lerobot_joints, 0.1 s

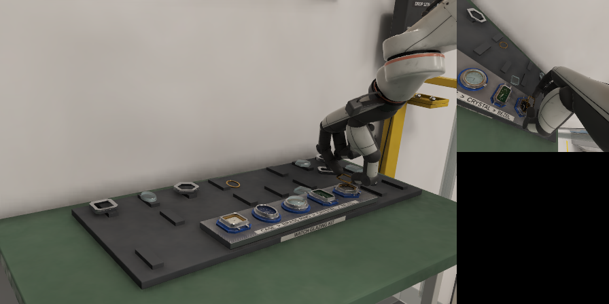R joints -38 16 122 -77 30 73, 542 270 48, 5 -20 -98, 97 23 0, 16, tips 24 39 154, 25 91 156, 9 63 89, -14 59 80, -31 59 73. Torso joints 523. Base. Camera -233 758 370, 91 -28 -30, -28 -96 5
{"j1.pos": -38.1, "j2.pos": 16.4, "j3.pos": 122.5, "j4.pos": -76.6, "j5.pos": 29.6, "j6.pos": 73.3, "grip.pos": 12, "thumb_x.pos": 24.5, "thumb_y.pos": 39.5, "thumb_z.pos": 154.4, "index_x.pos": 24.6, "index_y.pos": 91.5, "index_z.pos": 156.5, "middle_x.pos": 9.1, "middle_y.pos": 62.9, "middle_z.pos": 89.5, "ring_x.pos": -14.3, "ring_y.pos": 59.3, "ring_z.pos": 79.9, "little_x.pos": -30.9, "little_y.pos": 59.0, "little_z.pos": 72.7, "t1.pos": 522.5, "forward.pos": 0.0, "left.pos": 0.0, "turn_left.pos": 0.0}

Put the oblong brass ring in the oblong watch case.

{"j1.pos": -39.3, "j2.pos": 14.9, "j3.pos": 124.2, "j4.pos": -71.1, "j5.pos": 18.5, "j6.pos": 76.4, "grip.pos": 1, "thumb_x.pos": 24.8, "thumb_y.pos": 45.0, "thumb_z.pos": 152.4, "index_x.pos": 25.5, "index_y.pos": 86.2, "index_z.pos": 154.4, "middle_x.pos": 9.1, "middle_y.pos": 62.9, "middle_z.pos": 89.4, "ring_x.pos": -14.7, "ring_y.pos": 59.6, "ring_z.pos": 79.4, "little_x.pos": -30.2, "little_y.pos": 58.8, "little_z.pos": 72.9, "t1.pos": 522.5, "forward.pos": 0.0, "left.pos": 0.0, "turn_left.pos": 0.0}
